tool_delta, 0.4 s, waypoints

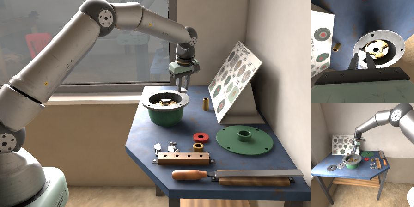R 92 395 1018, -6 96 26, -90 6 -43, 23. Camera 553, -2 41 91, 100 5 0

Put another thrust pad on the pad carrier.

R468523553501500501478
